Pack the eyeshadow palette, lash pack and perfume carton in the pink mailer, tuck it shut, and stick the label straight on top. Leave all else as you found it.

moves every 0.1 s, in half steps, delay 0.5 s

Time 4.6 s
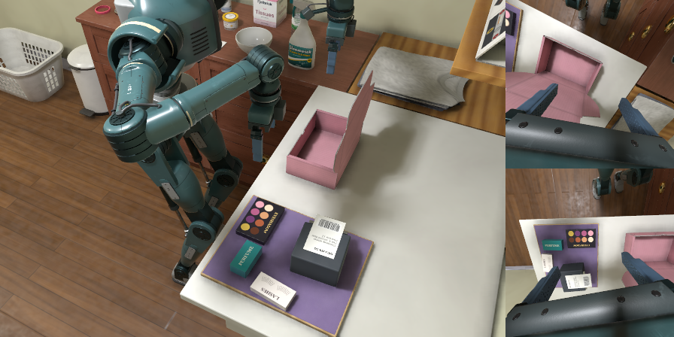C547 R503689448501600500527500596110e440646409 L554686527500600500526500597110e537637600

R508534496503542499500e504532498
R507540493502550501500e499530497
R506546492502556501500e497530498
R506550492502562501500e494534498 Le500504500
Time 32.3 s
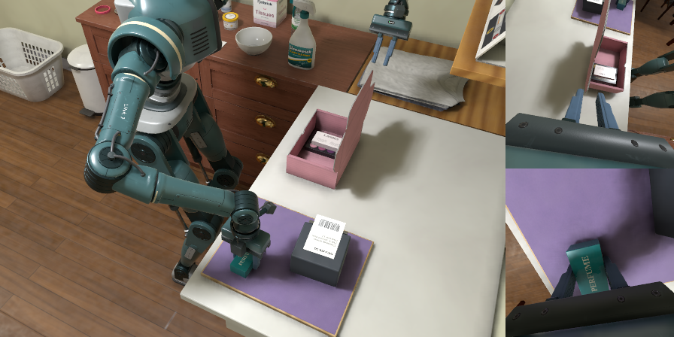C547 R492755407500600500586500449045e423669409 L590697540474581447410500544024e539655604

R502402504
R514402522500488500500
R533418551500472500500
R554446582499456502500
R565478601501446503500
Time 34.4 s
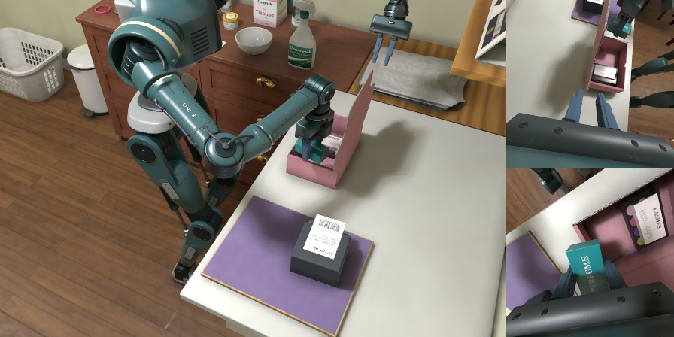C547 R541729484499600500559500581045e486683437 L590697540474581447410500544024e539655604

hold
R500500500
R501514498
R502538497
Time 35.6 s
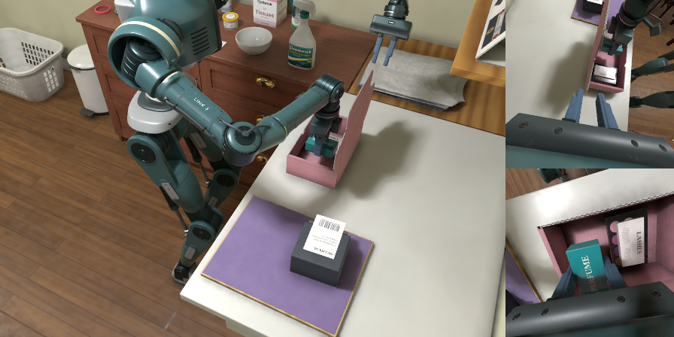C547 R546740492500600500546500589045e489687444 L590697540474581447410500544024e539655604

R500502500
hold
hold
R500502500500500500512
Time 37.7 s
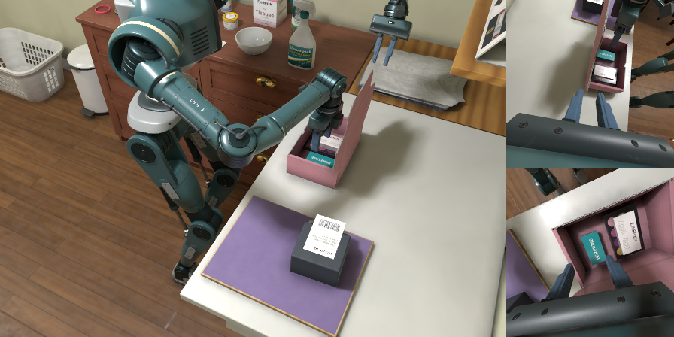C547 R544727488498600508561495579057e486683438 L590697540474581447410500544024e539655604

R494458458522550507500
R500460457522550507500
R508464455522550507500
R518466452522550507500
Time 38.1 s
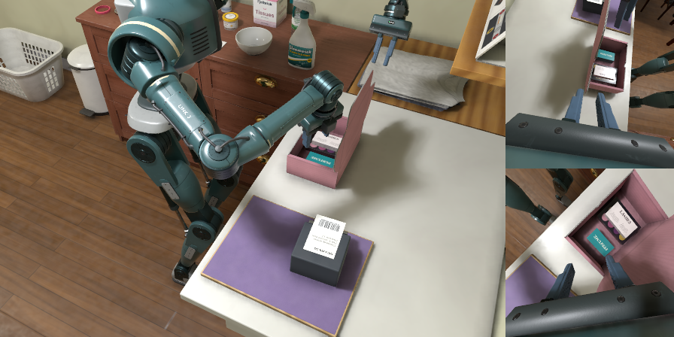C547 R539716480500597525586488549057e477682428 L590697540474581447410500544024e539655604

R527470448522550507500
R534472448522550507500
R534476453520546506500
R529478460517540507500
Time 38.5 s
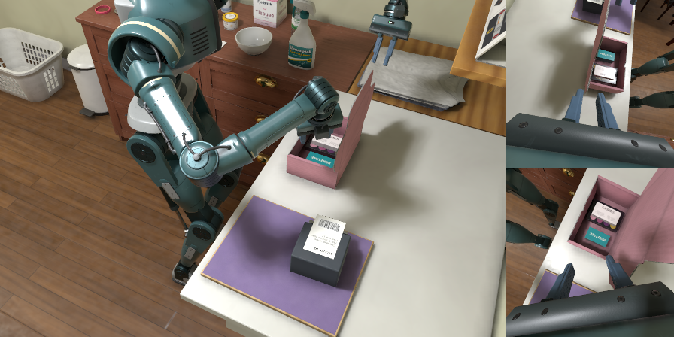C547 R537707471507592539598487512057e468681422 L590697540474581447410500544024e539655604

R519486472511528505500
R509494487
hold
hold
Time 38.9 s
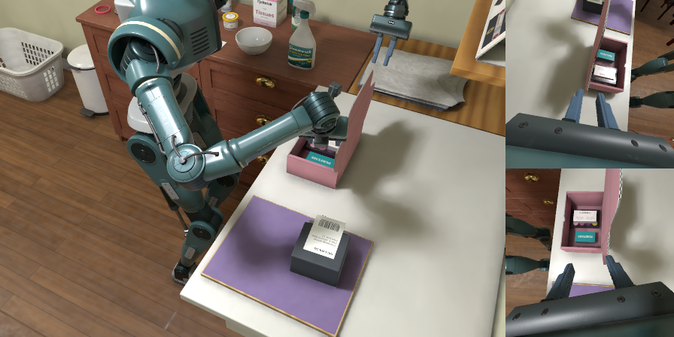C547 R543700460519585549596494473057e463679418 L590697540474581447410500544024e539655604

hold
hold
R507514514501498498467 L497518491500502500500
R516530527 L492536480501504498500
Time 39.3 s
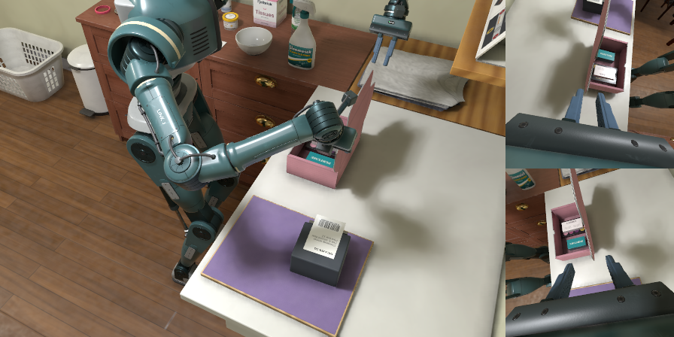C547 R547697454527581552589501454057e462679418 L590697540474581447410500544024e539655604

R519542532500498500500 L490548472
R519544532500498500500 L488550471500502500500
R517546533 L486550471500502500500
R517548533 L486548471
R514544529 L486542474
R511536524 L488536478
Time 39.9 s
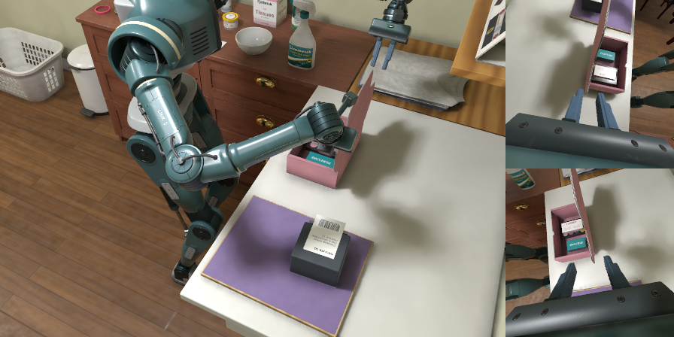C547 R548700457527581553589500455046e463680419 L589701538473581448411500546024e539657603

R506520513 L492522487
hold
R500500500
hold
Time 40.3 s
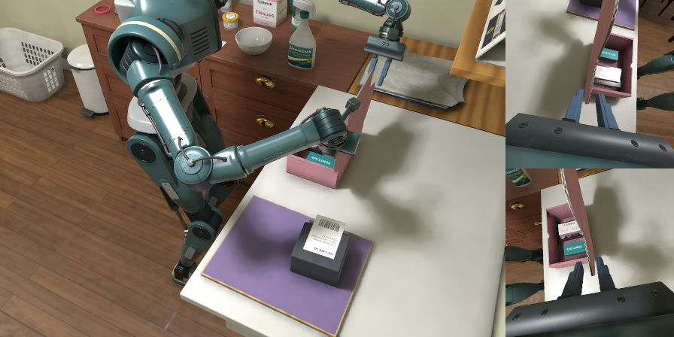C547 R552710464526581553590500456024e466684422 L586711531473581449412500547024e539662600

R500500500500500500496 L500500500500500500496
hold
R500500500500500500496 L500500500500500500496
R500500500500500500496 L502500501500500500496
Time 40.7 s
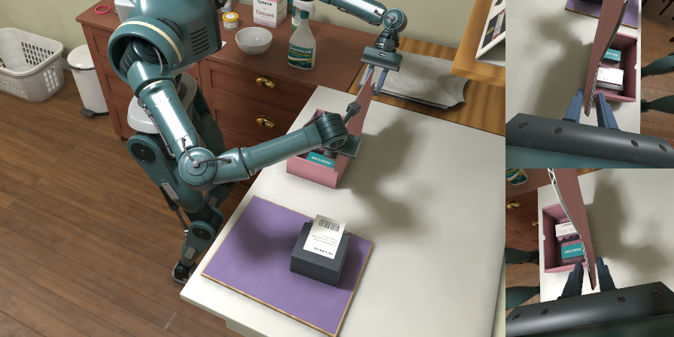C547 R554715467526581553590500456024e467687424 L585716528473581449412500547024e539664599

R500500500500500500496 L502500501500500500496
R500500500500500500496 L500500500500500500496
R500500500500500500497 L498500499500500500497
R500500500500500500497 L500500500500500500497
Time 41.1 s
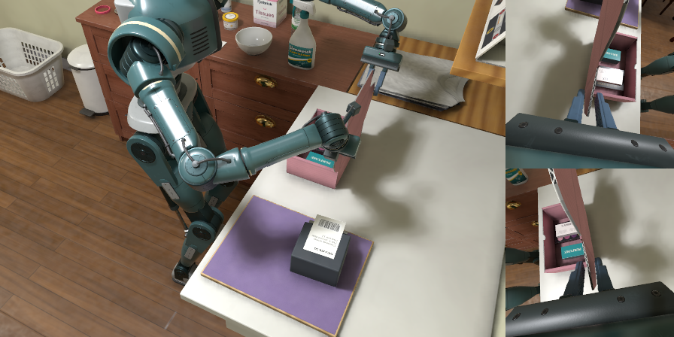C547 R554715467526581553590500456018e467687424 L585716528473581449412500547017e539664600

hold
R500500500500500500497 L500500500500500500497
hold
hold
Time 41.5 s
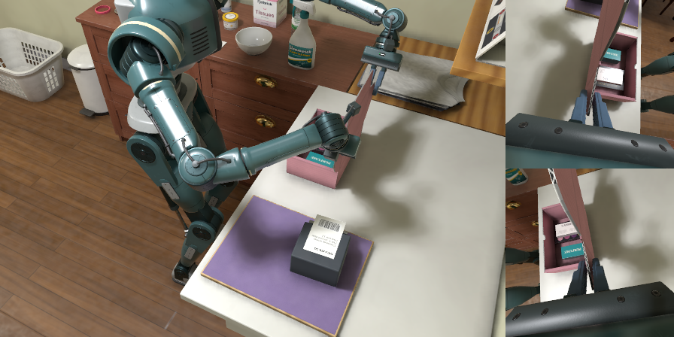C547 R554715467526581553590500456011e467687424 L585716528473581449412500547010e539664599

R500500500500502500500 L498500499500498500500
R496498502500516500500e486510496 L496500499500484500500
R491498506500534500500 L492500502500466500500
R489498509500548500500 L488498504500452500500
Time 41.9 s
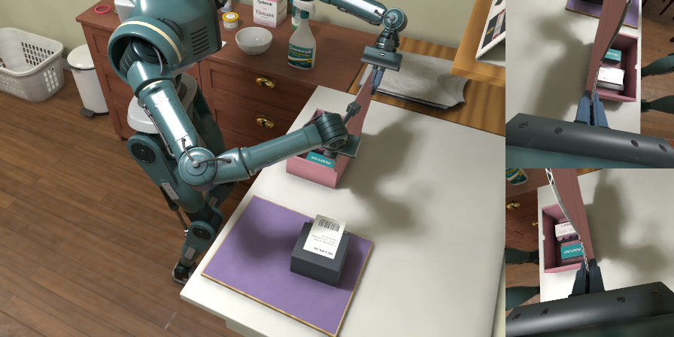C547 R554715467526581553590500456003e467687424 L585716528473581448412500547003e539664599

R489498512500554500500 L485498504500446500500e485480577
R491498513500556500500 L484500502500444500500e487472563
R491500513500556500500 L486500500500444500500
R493500514500556500500 L485500497502442501500
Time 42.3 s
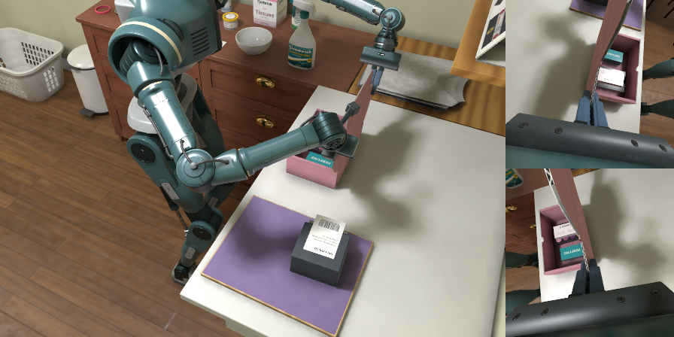C547 R553715467530581550586500449003e466687423 L584716528477581447408500539003e539664602

R494498516500556500500 L485498497500442500500
R496500517500558500500 L484500494500442500500
R498500518502556501500 L484502492499444502500
R501500517502556501500 L485502490501444503500
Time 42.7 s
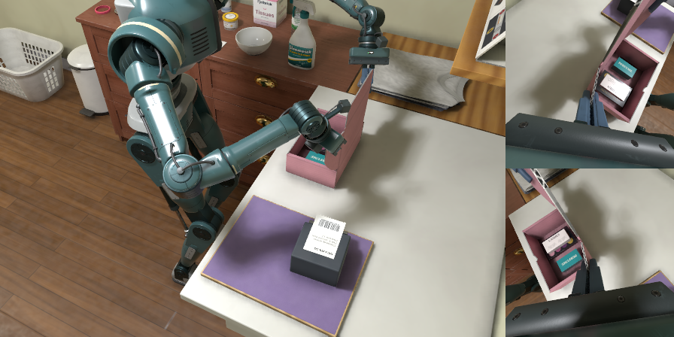C547 R551715469548581535560499420003e459689420 L581717529500581441400501501003e536660618

R502500518500556500500 L486500488502444501500
R504498519500556500500 L487500487500444500500
R504498519500556500500e553504547 L488500485500444500500
R504500519500554500500e555486539 L488502485500446500500e516510455
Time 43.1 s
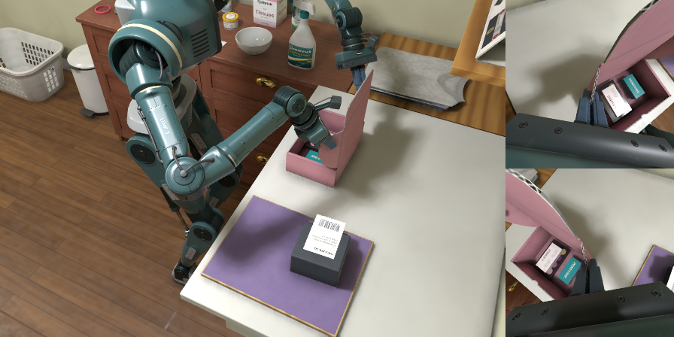C547 R550714472558580513522500402003e459692421 L578716529524581446408501460003e534652623

R498504521500548500500e554476531 L484504487500450500500e514516454
R488510521502532501500e538480518 L476512496499466502500
R478514522502518501500e520484506 L469516503499482502500
R471520522e507486497 L464522510501494503500
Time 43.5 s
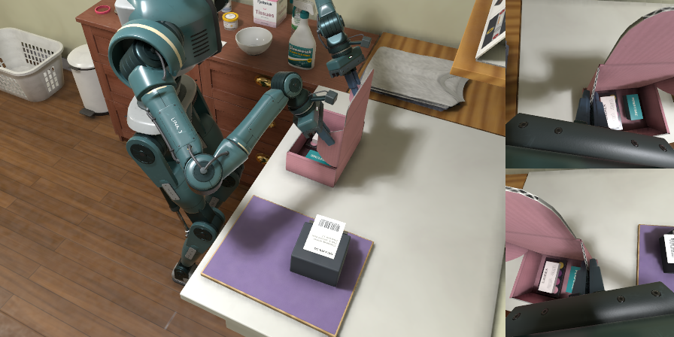C547 R550715476557581485475500403003e471697431 L575716527546581463436500423003e536646616

R471524522e501486491 L466526511
R473530518e499486490 L469530511
R473532518e501486491 L469534511
R474536517e503486495 L472536510
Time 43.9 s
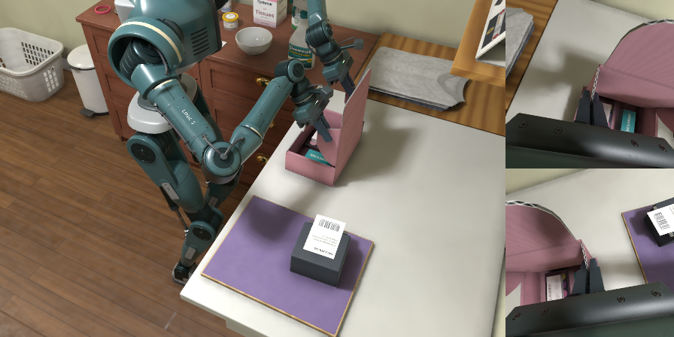C547 R548715478552580471451500413003e478693435 L572717526555580475459500409003e538648610

R477538516e503488495 L474538509505500503506
R479538513e504488498 L479540510
R483538511e506488499 L483538508
R491528506e504492501 L489528502506502502506
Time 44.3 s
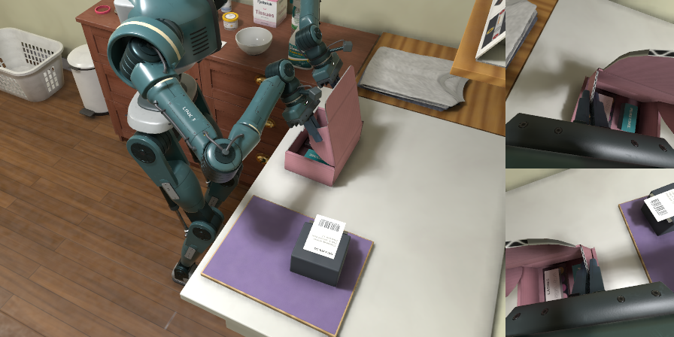C547 R542719482552580470449501414003e478690434 L566721529555580475460499408004e538650612

R498516503e503496502
hold
hold
hold
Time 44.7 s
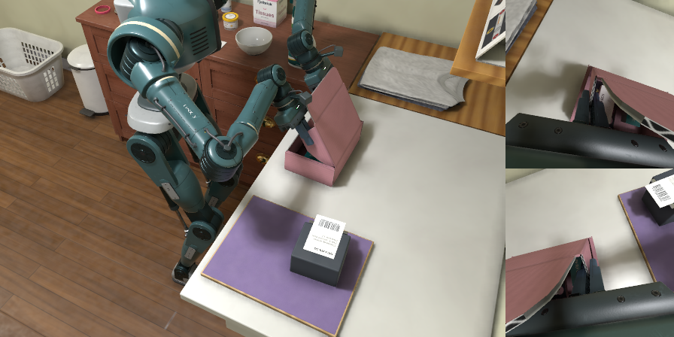C547 R537725485553580470449501414003e478687432 L561727531555580475461498408005e537654613

hold
L502508497506500502519
hold
hold
hold
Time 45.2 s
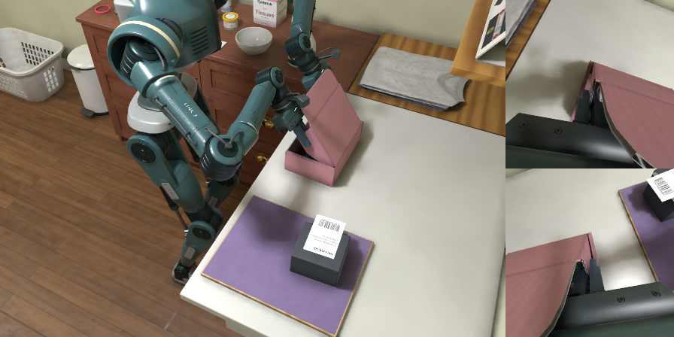C547 R536727485552580471450501414003e479686432 L560729532555580475460498408005e537655613

L495490504
L480470508
L472454517496500507500
L472452527491498518500
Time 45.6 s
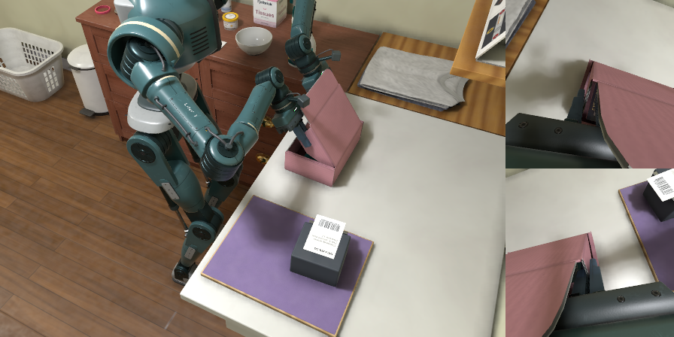C547 R536727485552580471450501414003e479686432 L560729531554580476460500408023e538655612

L481464535482496534500
L492480540474494550500
L504488541468494558500
L506488535464494560500
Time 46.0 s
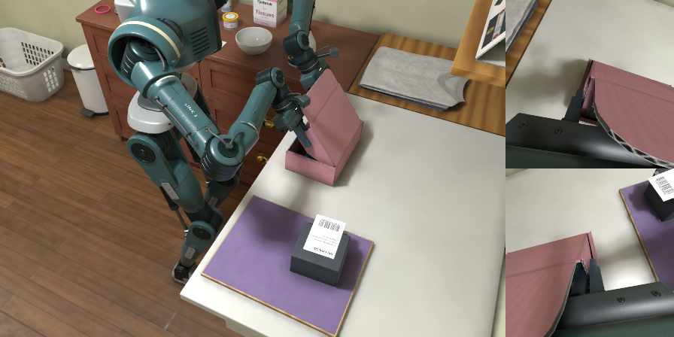C547 R537727485552580471450501413003e479686432 L557726532554581476460500408024e537654613

L506486523464492560500
L507486512464492560500
L506484502464494560500
L505480496463494562500
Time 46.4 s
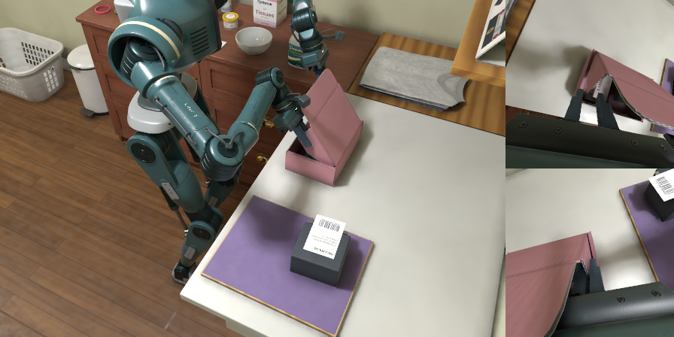C547 R537727485552580471450501413003e479686432 L554719540531588465467476409024e532650629

L507478493463494562500
L508476491464494560500
L511474491464494560500
L513474492464494560500
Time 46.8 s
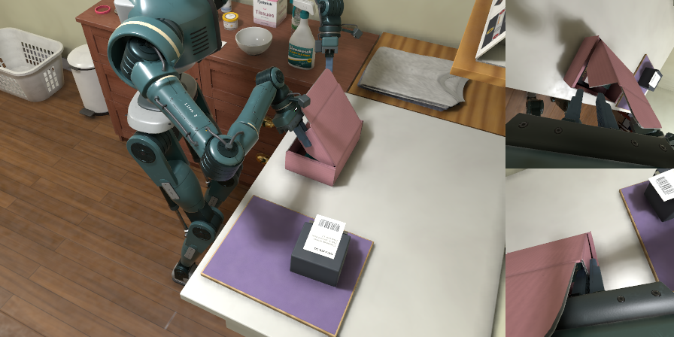C547 R537727485552580471450501413003e479686432 L555716545496582443490443418024e525655641

L510476492463492562500
L503478488464492560500
L500484486469494554500
L496488485476496544500e502534479
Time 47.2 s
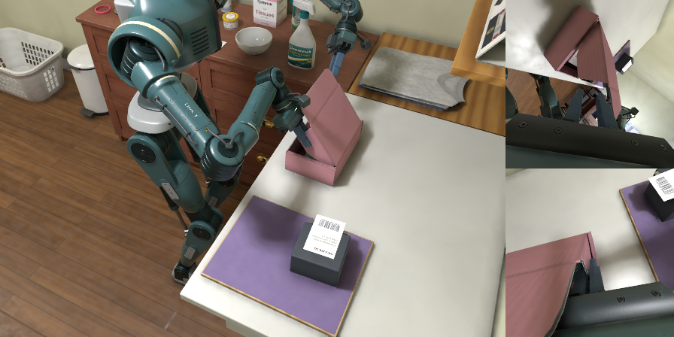C547 R537727485552580471450501413003e479686432 L557711543468556424523427436024e525664639

L498492489483496529500e501520488
hold
hold
L500500500
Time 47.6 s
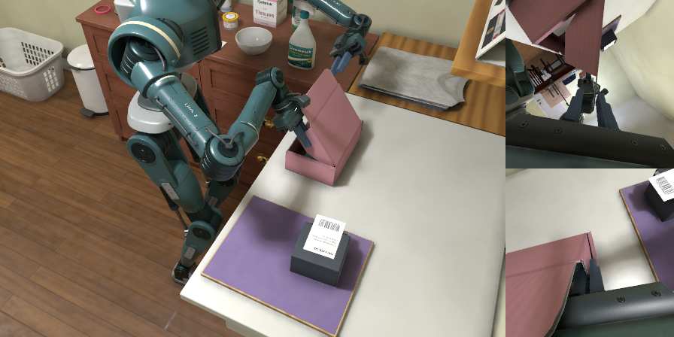C547 R537727485552580471450501413003e479686432 L559706541455517412558431457024e527675634

hold
L495500489501504503500
L486498471501508506500
L478498457502508504500
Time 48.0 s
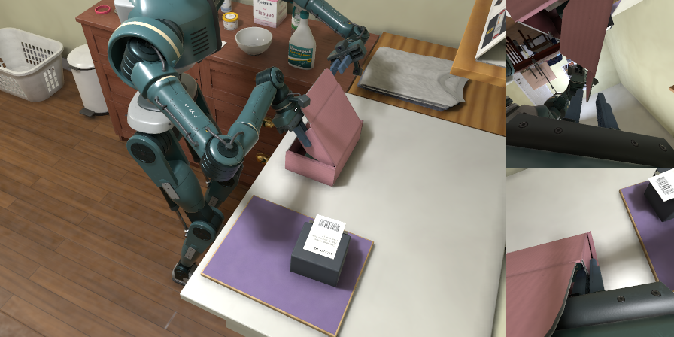C547 R537727485552580471450501413003e479686432 L559705539456500410570438465024e527680631

L477498456
L482500466502502501500
L491500484
hold
hold
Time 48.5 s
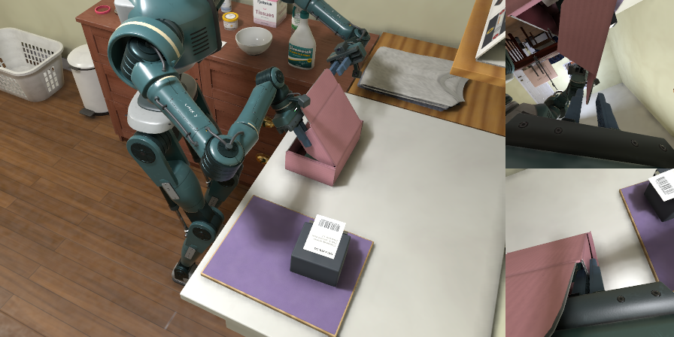C547 R537727485552580471450501413003e479686432 L556705536453500412571440462024e528680629

hold
R499504497498500503540 L500500500500500500496
R499502497498500503540e507486500
R498500499499500502540e508480498
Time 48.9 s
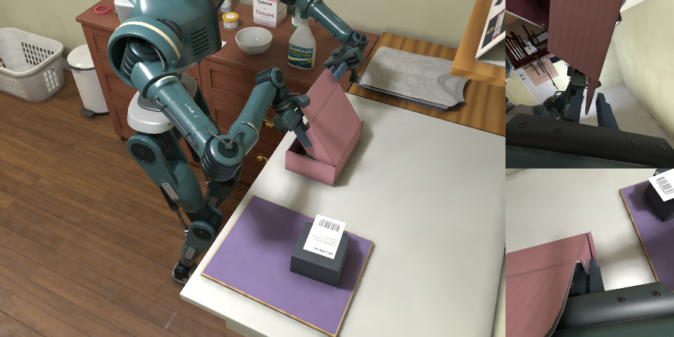C547 R537727485552580471450501413003e479686432 L553704530451500413570441460024e529681627

R497494501500502500540e509478497 L500502500500500500496
R489484505499500502540e513474499 L500502500
R482472509499500502540e517464499 L500502500500500500496
R478464512500500500540e517458499
R474462507501498498540e509456494 L500502500500500500497
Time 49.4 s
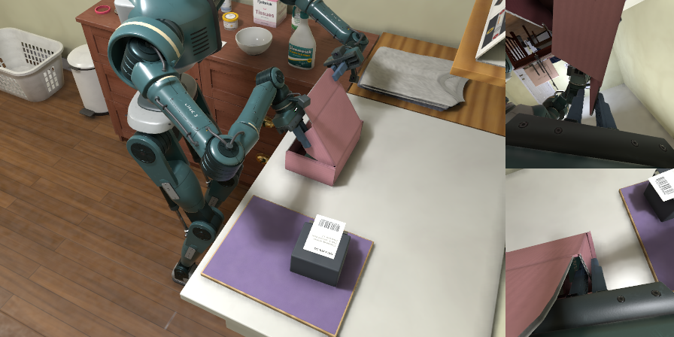C547 R536727485551581471450500413012e479685432 L553704530451500413570441461020e529681627

R468468486506494499540e478464468
R462478460512488501536 L500500500500500500497
R461488443516484498500
R463492437517480497500 L498500499500500500497
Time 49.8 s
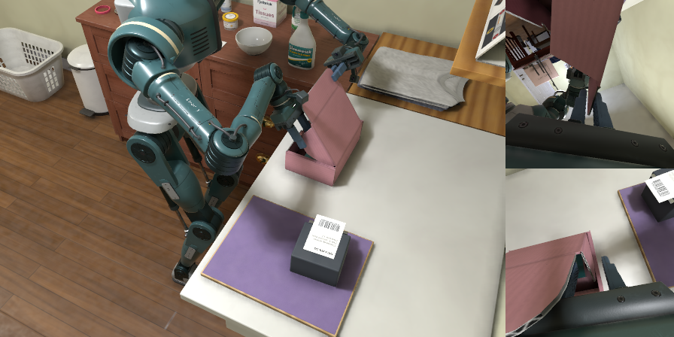C547 R534724487551581471450500413043e482679431 L554704530451500413570441461013e529681627

R470496437521476497500
R486498442524472497500 L497502501499500497500
R517502463528468494500 L493508503493500486500
R550508486531464494500 L488514507484500470500
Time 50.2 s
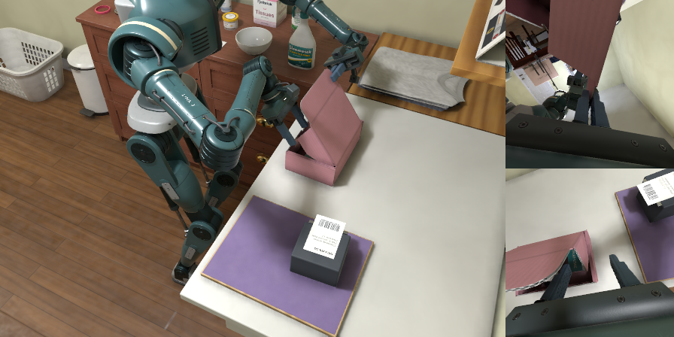C547 R528718484553582476454504411074e477672425 L554705530451500413570441461004e529681627

R571512502533464493500 L484520509477500458506
R578512509533464493500 L484522509473500453500
R580512510533464493500 L486524510473500451500
R582512511532464492500 L487524508473500451500
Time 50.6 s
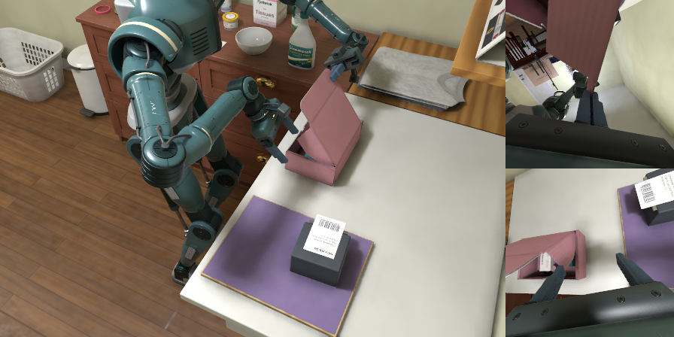C547 R522716471557582498470519406092e448667410 L553705530452500412570440461002e528681627

R577512515529466493500 L490524508471500450500
R568514524529468493500 L491522506471500450500
R555520537523472494500 L495522504471498450500
R541526547518478495500 L496522502471498450506e494512498
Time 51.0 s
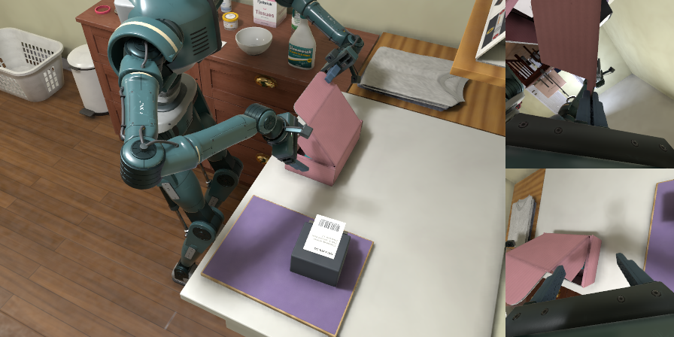C547 R534718470557576532496541409092e442666409 L550708532452500412551419472002e526685629

R530526549512486496500 L498522503471498450500e493514496
R522528546508492498500 L499522502472500448500
R516524537504496498500 L499522502473500451500
R511522531 L500522500471500450500
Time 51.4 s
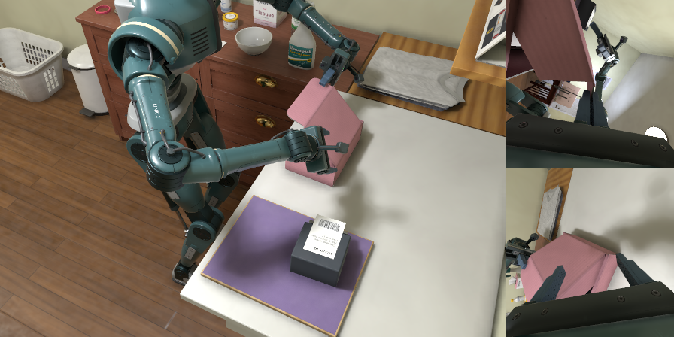C547 R552722473547561563522562424092e458676415 L547713533451500413514401492003e522690630

R508520527500500500500 L503520499471498450500
R507522526 L504518498473498451500
R508520524 L505514496476498457500
R507516522 L504510498481500468500
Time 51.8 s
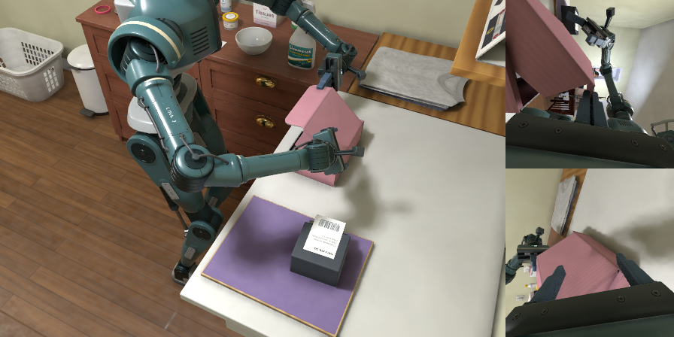C547 R558726482542555572530567432092e464682420 L547717534451500413482402510003e521693629

R504510515 L504506498489500481500
hold
hold
L500500500498500499500
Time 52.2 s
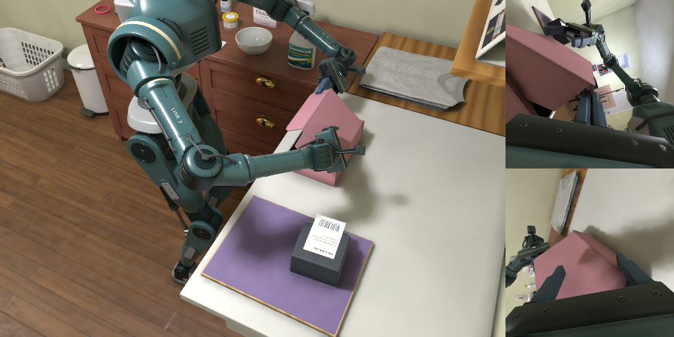C547 R560731489541554573531567433092e468685423 L547721534451501413449419528002e520697627

hold
hold
L497496501506500516526
L496490502515500532500
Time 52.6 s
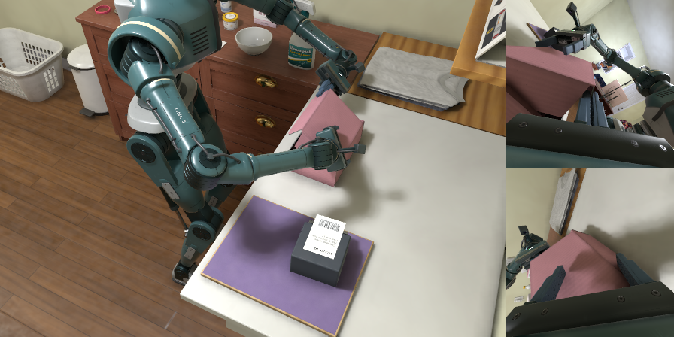C547 R561733492542554573531567432092e470686425 L548723533451501413437430534002e519699626

L495486504522500543500
L495486504529500550500
L496484502531500554500
L498482503529500553500
L507482514525500545500e510474514
L514486529523500534500
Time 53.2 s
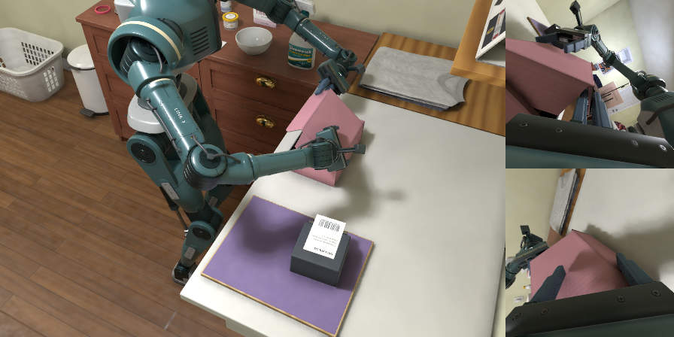C547 R561733492542554573531567432092e470686425 L547721534451500413448420529018e520697627

L521484541522500517500
L521480541528502502500
L512472522541504489500
L497466498553504482500
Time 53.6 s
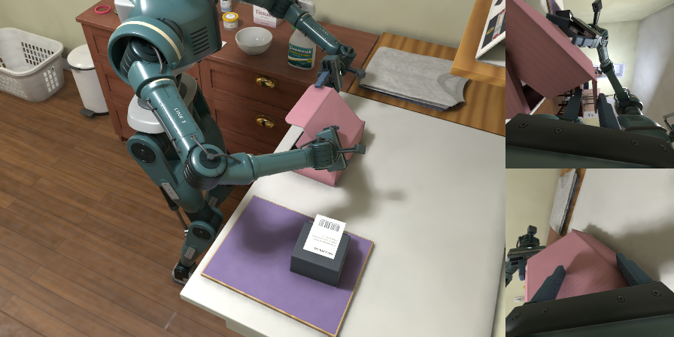C547 R561733491542554573531567432092e470686425 L546718534452500412479403512028e520694629

L482466473558504478500
L471472457560506478500
L460482435559506480500
L448488415557504480500
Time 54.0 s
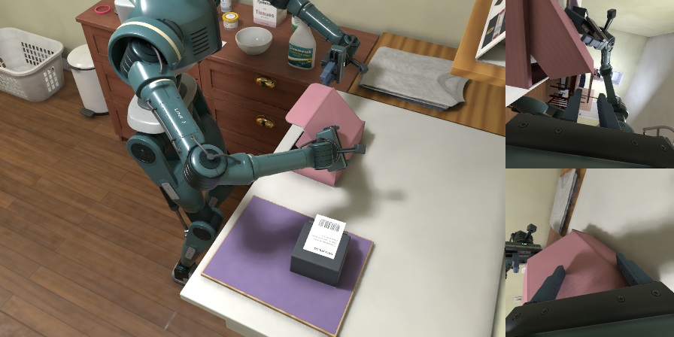C547 R561733492542554573531567432092e470686425 L550715541451509413494400494028e522687634

L442492406554504481500
L442490406554504481500
L445494413551502481500e532420362
L449500418543502486500e515430366
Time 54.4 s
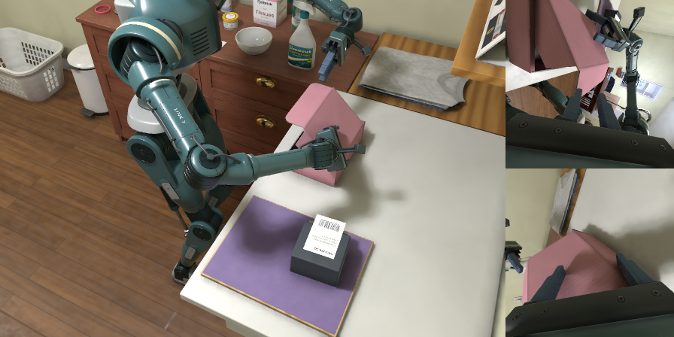C547 R561733492542554573531567432092e470686425 L547708537453549427479413456028e527671635

L461510436526500491500e504466400
L472516455
L486512478
L496506492
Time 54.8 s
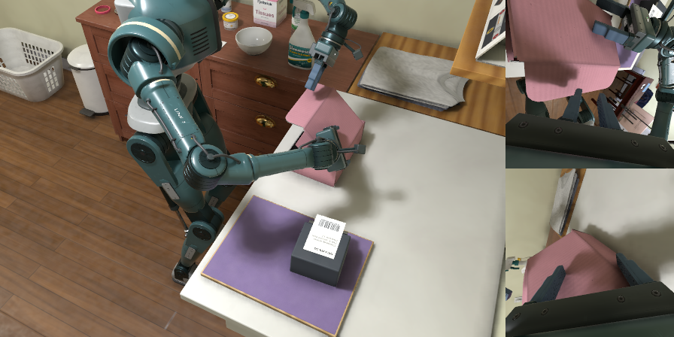C547 R561733491542554573531567432092e470686425 L536706519460579454466441427028e537656615

hold
hold
R503500502500498500500 L503514502
R505500503 L504528505499498497500
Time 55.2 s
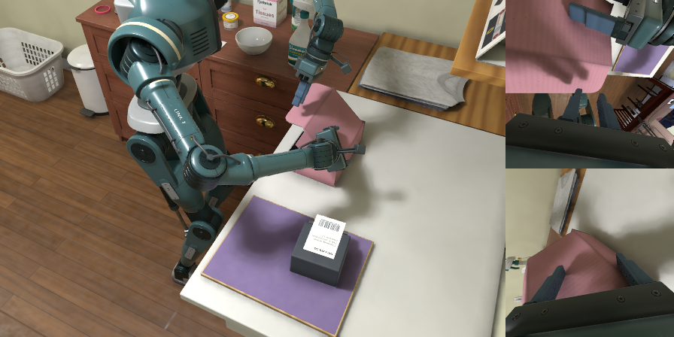C547 R561733491542554573531567433092e470686425 L527707504467590473461461417028e539647593

R504498505498498499500 L501534506494498491500
L495532504491500484500
R498498503499498497500 L495534504488500478500
R496500502499498497500 L499536502487500472500
